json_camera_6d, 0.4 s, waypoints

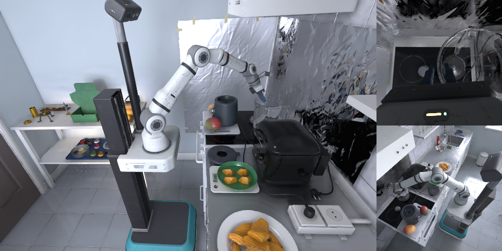R 487 -170 1257, 54 73 41, 3 48 -88, 26. Base. Camera 736, -5 -85 -52
{"arm": {"position": [0.487, -0.170, 1.257], "rotation": [0.839, -0.490, -0.238, 0.030, 0.477, -0.879], "gripper": 0.026}, "base": [0.000, 0.000, 0.000]}

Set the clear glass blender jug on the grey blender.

{"arm": {"position": [0.500, -0.152, 1.268], "rotation": [0.837, -0.494, -0.237, 0.030, 0.474, -0.880], "gripper": 0.026}, "base": [0.000, 0.000, 0.000]}
